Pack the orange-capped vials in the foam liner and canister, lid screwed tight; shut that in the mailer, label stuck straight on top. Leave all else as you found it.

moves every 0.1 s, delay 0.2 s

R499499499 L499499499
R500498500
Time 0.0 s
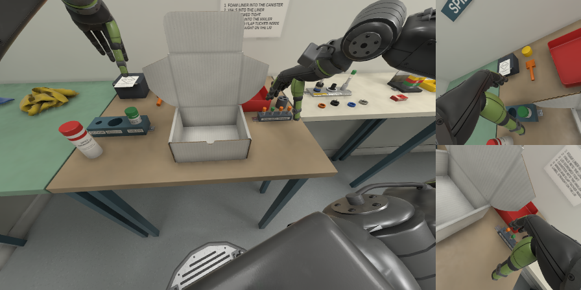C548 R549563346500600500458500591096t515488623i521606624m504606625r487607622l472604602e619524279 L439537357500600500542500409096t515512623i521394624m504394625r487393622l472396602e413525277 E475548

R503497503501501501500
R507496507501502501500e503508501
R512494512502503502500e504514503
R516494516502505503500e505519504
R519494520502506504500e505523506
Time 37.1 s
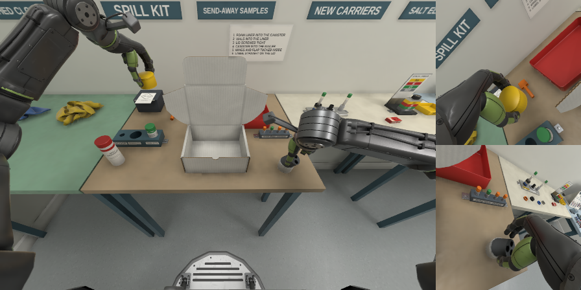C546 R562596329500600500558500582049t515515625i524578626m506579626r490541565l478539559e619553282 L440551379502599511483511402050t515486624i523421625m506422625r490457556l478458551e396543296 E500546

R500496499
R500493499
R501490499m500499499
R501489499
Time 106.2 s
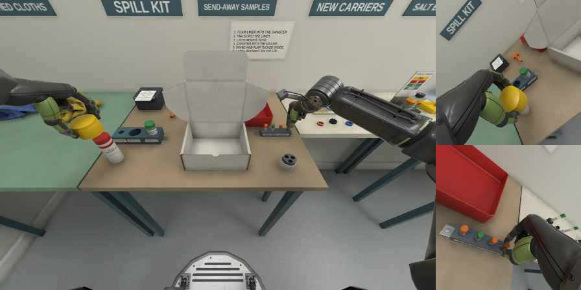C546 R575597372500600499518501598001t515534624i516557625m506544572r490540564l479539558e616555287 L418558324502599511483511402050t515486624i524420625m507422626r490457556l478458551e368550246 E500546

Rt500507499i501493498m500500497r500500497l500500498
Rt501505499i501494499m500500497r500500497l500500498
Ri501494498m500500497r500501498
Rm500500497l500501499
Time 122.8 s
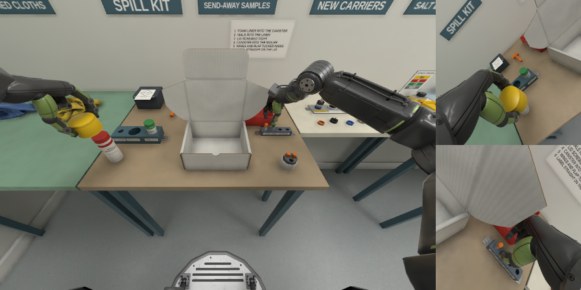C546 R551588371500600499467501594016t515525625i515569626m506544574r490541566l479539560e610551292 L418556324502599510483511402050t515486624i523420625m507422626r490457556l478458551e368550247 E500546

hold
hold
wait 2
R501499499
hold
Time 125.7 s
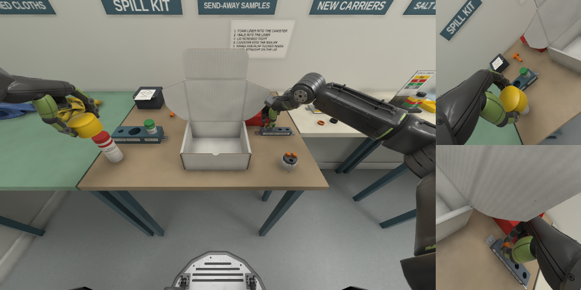C546 R551596372500600500467500594000t515535624i516558625m506544572r490540564l479539557e610555293 L418556324502599510483511402050t515486624i524420625m507422626r490457556l478458551e368550247 E500546

Rm500500497r500500497l500500498
Rm500500497r500500497l500500498
hold
R501496500m500500497r500501497l500501498
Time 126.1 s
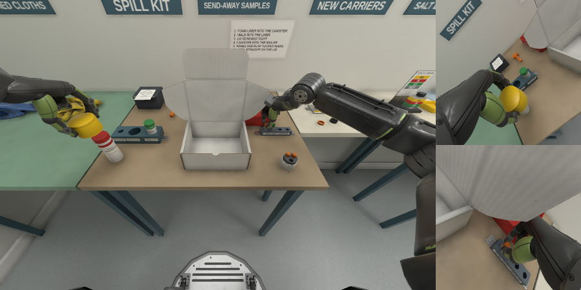C546 R551595372500600500467500594000t515536624i516558625m507544569r490540560l479540554e610555293 L418556324502599511483511402050t516486624i524420625m507422626r490457556l478458551e368550247 E500546

R501492500
R500486499m500500497
R501481498500499500500t501514496m500500497r499501499l500501499
R503479494500497500500
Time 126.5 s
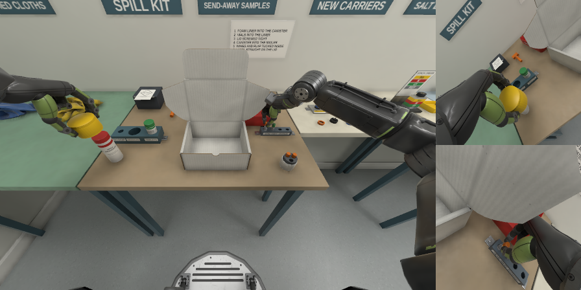C546 R551593372500600500467500594000t515536624i516558625m507544565r491541557l479541552e610554293 L418556324502599511483511402050t516486624i524420625m507422626r490457556l478458551e368550247 E500546

R505480489500494500500
R507484483500490500500m500501499r500502499e511492489
R508487479500487500500
R509491475500485500500
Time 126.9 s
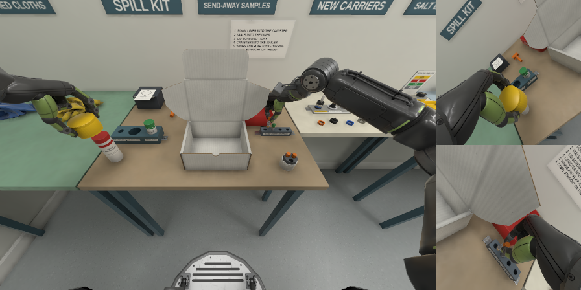C546 R552585369501600500460500592000t515536624i516558625m507544563r490542556l478542551e611551292 L418556324502599511483511402050t516486624i524420625m507422626r490457556l478458551e368550247 E500546

R510495471499483500500
R510495471499483501500
R508495471500483501500
R507495470500482500500
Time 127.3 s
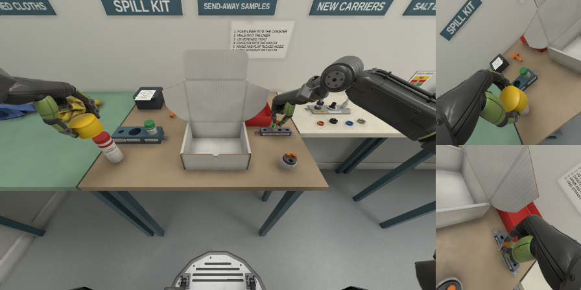C546 R556582358501600500440500580001t515536624i516558625m507545562r490543556l478542551e618551284 L418557324502599511483511402050t516486624i524420625m507422626r490457556l478458551e368550247 E500546

R507496470499482500500
R506497471499482501500
R506498471500483501500
R505498471500483500500
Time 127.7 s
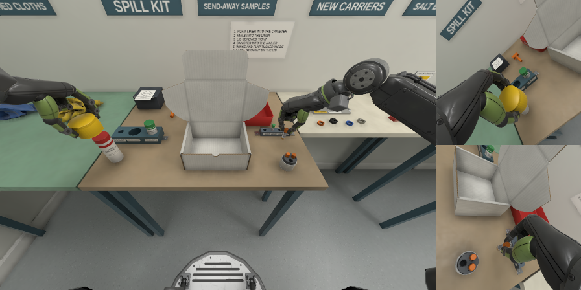C546 R559581346501600500423500563001t515536624i516558625m507545562r490543556l478542551e624552276 L418557324502599511483511402050t516486624i524420625m507422626r490457556l478458551e368550247 E500546

R505498472499483500500
R504499475499485500500
R503500480500487500500e506499490
R502500486500491500500e504498493
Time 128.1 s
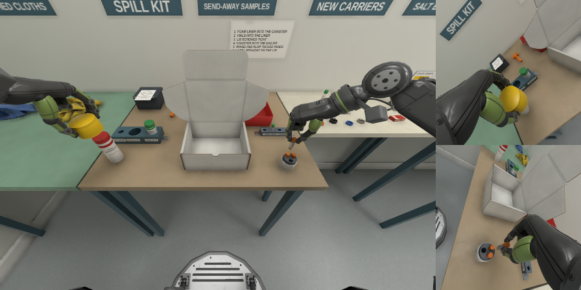C546 R561580334500600500409500541001t515536624i516558625m507545562r490543556l478542551e627553270 L418557324502599511483511402050t516486624i524420625m507422626r490457556l478458551e368550247 E500546

R501500491499495500500e502499497
R501500495499497500500
hold
hold
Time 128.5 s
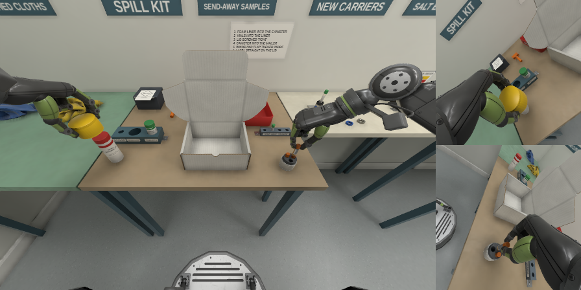C546 R562581327500600500404500527001t515536624i516558625m507545562r490543556l478542551e629553267 L418557324502599511483511402050t516486624i524420625m507422626r490457556l478458551e368550247 E500546

hold
hold
Rt503514495
R499499500 Lt503482497
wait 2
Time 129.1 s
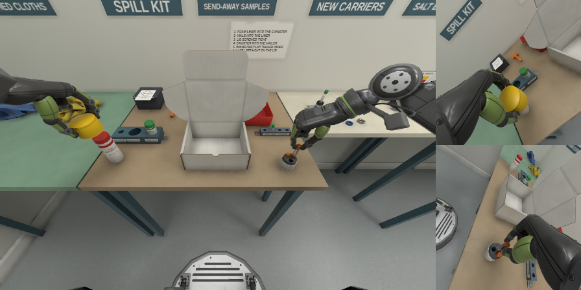C546 R562581327500600500403500526001t515536624i516558625m507545562r490543556l478542551e629553266 L418557324502599511483511402050t516486624i524420625m507422626r490457556l478458551e368550247 E500546

hold
R500502499 Lt500482497
R500505499
R500509499
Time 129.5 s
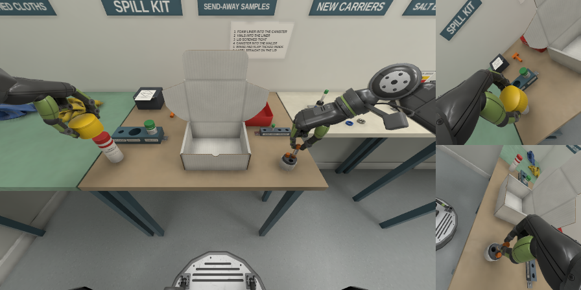C546 R562581327500600500403500526001t516536624i516558625m507545562r490543556l478542551e629553267 L418557324502599511483511402050t517486624i524420625m507422626r490457556l478458551e368550247 E500546

R500512499
R500513500
R501514500
R501514500
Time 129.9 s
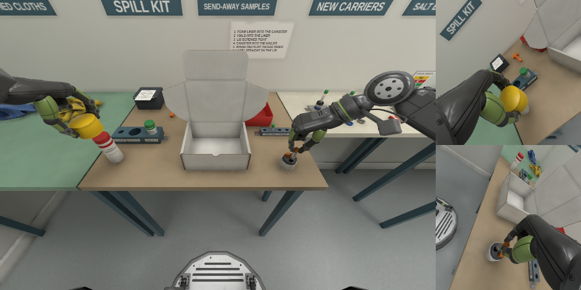C546 R561585327500600500403500526001t516536624i516558625m507545562r490543556l478542551e629554266 L418557324502599511483511402050t517486624i524420625m507422626r490457556l478458551e368550247 E500546

R500514499
R500513499t501514496
R500511500
R500508500 Lt499482497
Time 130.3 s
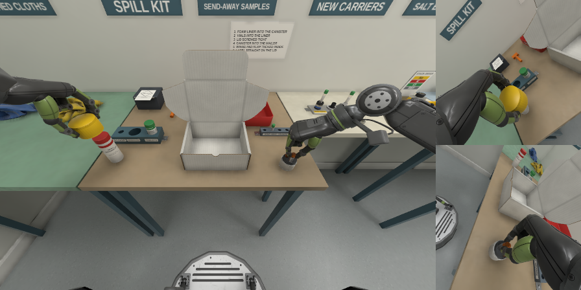C546 R562591327500600500403500526001t516536624i516558625m507545562r490543556l478542551e629556265 L418557324502599511483511402050t517486624i524420625m507422626r490457556l478458551e368550247 E500546

R500505499
hold
hold
hold
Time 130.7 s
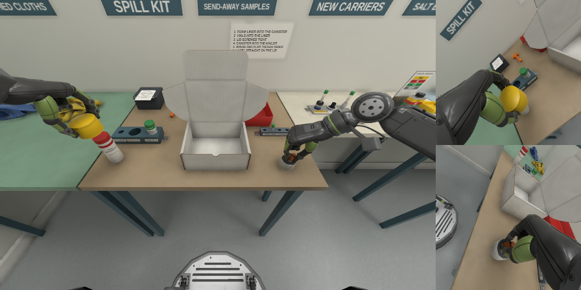C546 R561595327500600500403500526001t516536625i516558625m507545562r490543556l478542551e629557265 L418557324502599511483511402050t516486624i524420625m507422626r490457556l478458551e368550247 E500546

R500500500500500500500
hold
hold
hold
R500499500
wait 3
Rt501510497i502490497
R501501499t500503499i500497499
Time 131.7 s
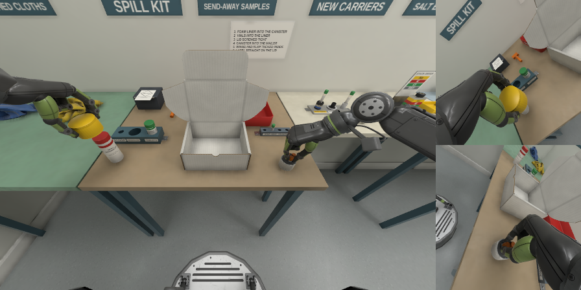C546 R561594327500600500403500526001t515536625i516558625m507545562r490543556l478542551e629557265 L418557324502599511483511402050t515486624i524420625m507422626r490457556l478458551e368550247 E500546

R501502499t500499500i500501500
Rt500496500i499503500
Rt500496500i499504500
hold
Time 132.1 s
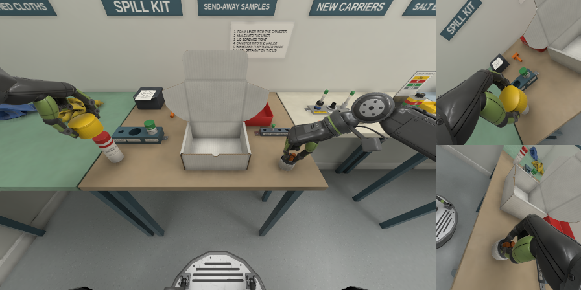C546 R561595327500600500403500526003t515534625i516559625m507545562r490543556l478542551e630557265 L418557324502599511483511402050t515486624i524420625m507422626r490457556l478458551e368550247 E500546

Ri499504500
Rt500498500
Ri499504500
Lt502482497m499509497
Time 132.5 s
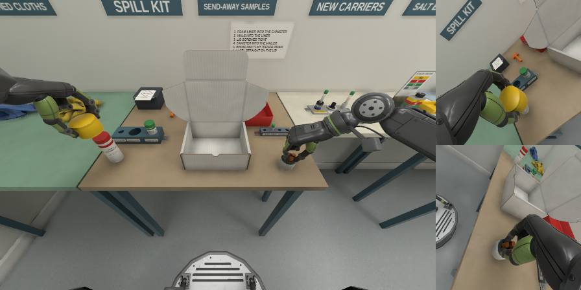C546 R561595327500600500403500526007t515532624i515561625m507545562r490543556l478542551e630557264 L418557324502599511483511402050t515486624i524420625m507422626r490457556l478458551e368550247 E500546

Rt501498500
R501500500t500499500i500503501m499498512r500497510l501497509
R501499500t500506499i500497500m499498511l501498508
R500496499t500512497i501491498m500500506r500499505l500499504
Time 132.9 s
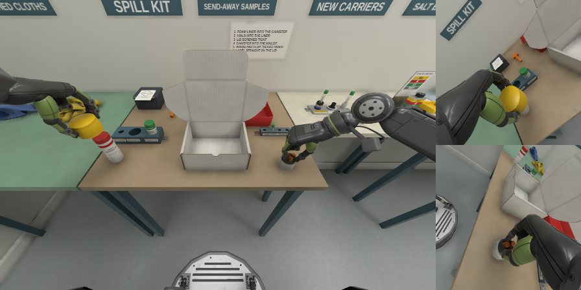C546 R562595327500600500403500526009t515530624i515563625m507545563r490543556l478541551e630557264 L418557324502599511483511402050t516486624i524420625m506422625r490457556l478458551e368550247 E500546

R500491499t501514496i502487496m500500497r500500497l500500497
R500484500t500495501i500502501m500500502r500500502l500500501
R500481500t500493501m500500502r500500502l500500502
R500484500t500493501i499504501r500500502l500500502 Lt500482497m500509498
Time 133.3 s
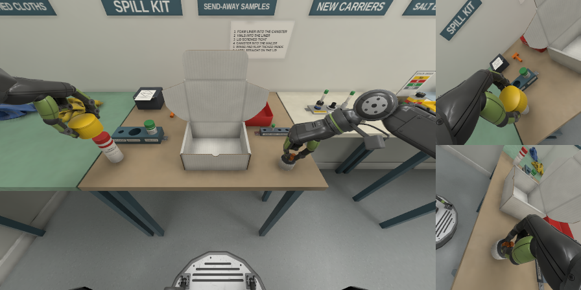C546 R562592327500600500403500526000t515536623i516560624m506543570r490540562l479539556e629556264 L418557324502599511483511402050t516486624i524420625m506422625r490457556l478458551e368550247 E500546

R500490499t500497500i500501500m500501502r500500501l500500501
R500494500t500500501
Rt500501500i500499500
hold
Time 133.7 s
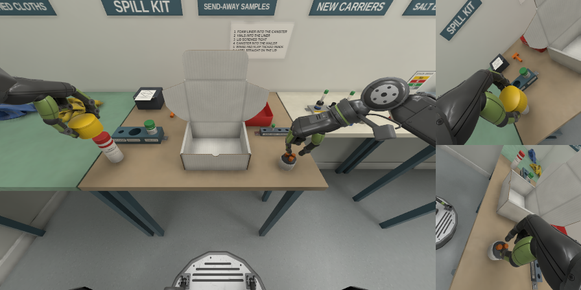C546 R562586327500600500403500526009t515529624i516563625m506544574r490540565l478539559e629555265 L418557324502599511483511402050t516486624i524420625m506422625r490457556l478458551e368550247 E500546

hold
hold
hold
hold
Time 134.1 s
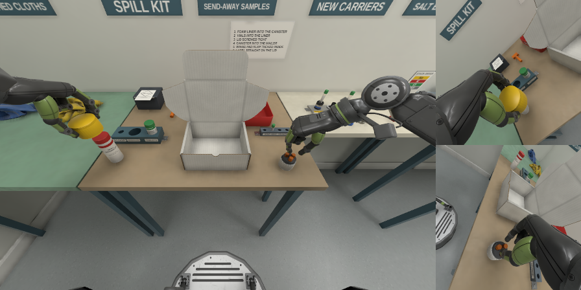C546 R562586327500600500403500526008t515530624i516563626m506544574r490540566l478539559e629555266 L418557324502599511483511402050t516486624i524420625m506422625r490457556l478458551e368550247 E500546

hold
hold
Lt499482497
hold
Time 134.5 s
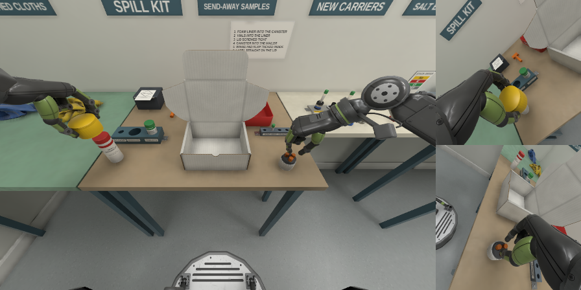C546 R562586327500600500403500526008t515530624i516563626m506544574r490540566l478539559e629555266 L418557324502599511483511402050t516486624i524420625m506422625r490457556l478458551e368550247 E500546

Rt500496500i500504500
R501498500500502500500t500485500i500516500 L505500500
R502497500500504500500t500473500i500527500 L512501500500501500500
R505496501500508500500t500476500i500524500 L522502500500503500500
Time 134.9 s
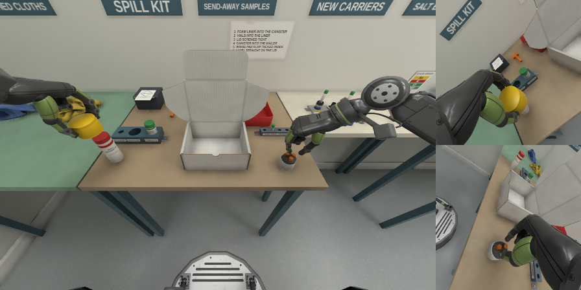C546 R562586327500600500404500526011t515528624i516565626m506544574r490540566l478539559e629555266 L418557324502599511483511402050t515486624i524420625m506422625r490457556l478458551e368550247 E500546

R507494502500511500500 L532504501500504500500
R508492504500514500500 L541505501500504500500
R509491504500517500500 L548506501500505500500
R510491504500519500500 L552507502500506500500
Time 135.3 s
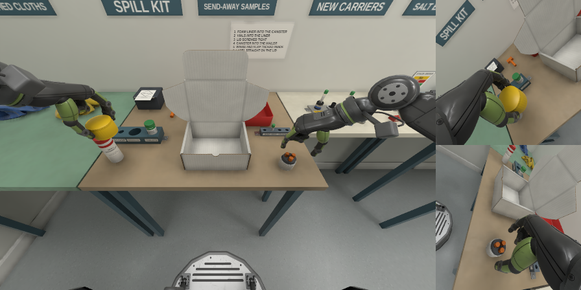C546 R564584328500600500408500539050t515502624i516591626m506544574r490540566l478539559e630554264 L429559325502599510479511403050t515486624i524421625m506422625r490457556l478458551e369550254 E500546

R510491504500519500500 L553507502500506500500
R510491505500518500500 L552507502500505500500e524496544
R510490504500518500500 L552506502500505499500
R509490504500518500500 L552506501500506499500
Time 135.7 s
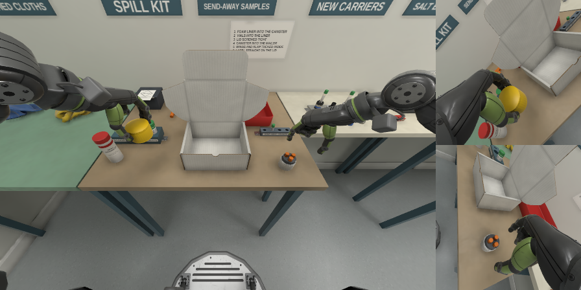C546 R568581330500600500423500564052t515501624i516592626m506544574r490540566l478539559e631553260 L452562325502599510471510405050t515486624i524421625m506422625r490457556l478458551e376551273 E500546

R509490504500518500500 L551507501500506499500
R509490504500518500500 L551507502500505500500t502482497
R509490503500518499500 L551506502500505500500
R509491503500518499500 L551506501501506499500
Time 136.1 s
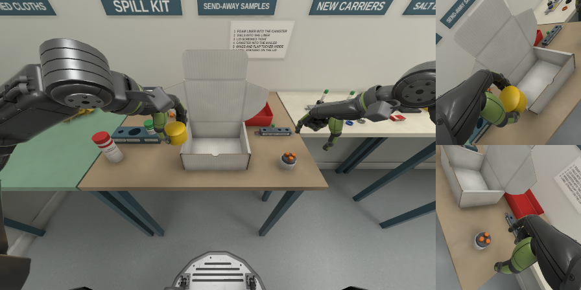C546 R572577332499600499441500581052t515501624i516592626m506544574r490540566l478539559e632552258 L472565326504599510464510407050t515486624i524421625m506422625r490457556l478458551e390549291 E500546

R509490504500518500500 L551507501501506499500e541498525
R508490504500519500500 L551508501500505500500e542495522
R508490503500519499500e499494504 L551507501500505500500e543497519
R508490503500518499500 L550507501500506499500
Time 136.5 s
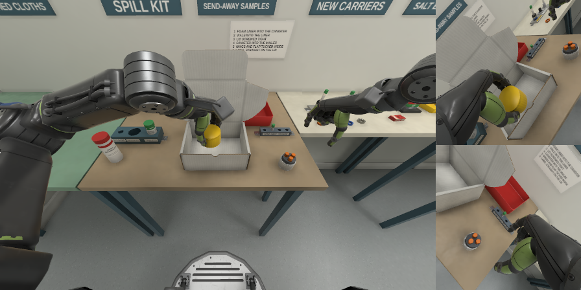C546 R577573334499600500469500595052t515501624i516592626m506544574r490540566l478539559e631551258 L498569327504599509455510411050t515486624i524420625m506422625r490457556l478458551e409548305 E500546

R508490504501518500500 L550507501501506499500
R508491504500518500500 L550508501501506499500
R509490503500518499500 L550508501500505499500
R508490503500518499500 L550509502500505500500
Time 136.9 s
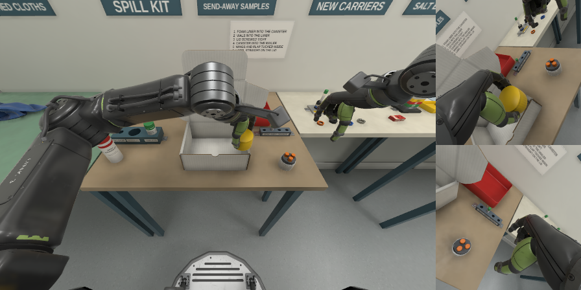C546 R580570336500600500494500600052t515501624i516592626m506544574r490540566l478539559e631549260 L518572328505599509449510415050t515486624i524420625m506422625r490457556l478458551e429548312 E500546

R508490504500518500500 L550509502501506499500e542502501
R508490504500518500500 L548510501501506499500e538491498
R508490503500518499500 L545510501500505499500e536480495
R507491503500516499500 L538510501500504499500e530476493
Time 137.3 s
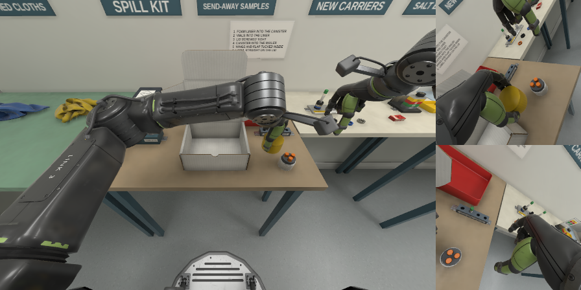C546 R585566338499600500525500597052t515501624i516592626m506544574r490540566l478539559e629547264 L544577329506599508441510420050t515486624i524420625m506422625r490457556l478458551e449549314 E500546

R506492503500514500500 L529510501501503499500e525483493
R504494501500510500500 L517507501501502499500
R502495500500507499500 L508505500
R500497500 L502503499500501499500
